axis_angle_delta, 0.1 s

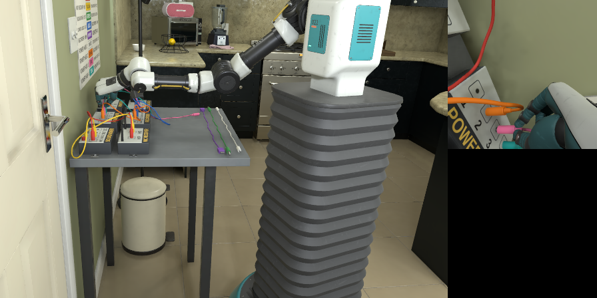R 608 -563 936, 4 -59 -81, 99 -10 12, 0, tips 13 39 124, 17 54 126, 6 45 63, -10 42 56, -22 42 51. Base. Camera 879 1001 1338, -43 -84 -34, -90 44 6

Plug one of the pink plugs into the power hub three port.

position: -0.4 0.0 -1.2; rotation: 0.47 0.87 -0.15 0.7; gripper: 0.0; thumb: 0.4 2.1 -0.9; index: 0.3 -2.3 -1.0; middle: 0.0 0.0 0.0; ring: 0.0 0.2 -0.1; little: 0.0 0.0 0.0
base: 0.0 0.0 0.0
